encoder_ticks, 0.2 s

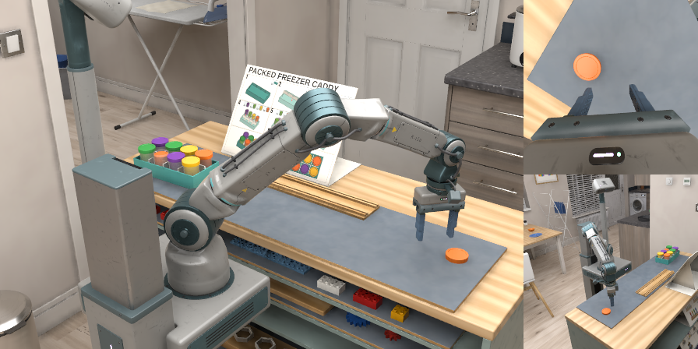R joints 67 43 38 85 -28 63 -72, 483 -387 59, -2 1 -100, -76 65 2, 68. Torso joints 490. Base. Camera -840 -948 910, 69 57 -44, 63 -78 -2
2805,2537,2480,3016,1724,2762,1232,68,490,0,0,2048

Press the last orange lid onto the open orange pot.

2799,2593,2463,2910,1715,2802,1184,68,490,0,0,2048
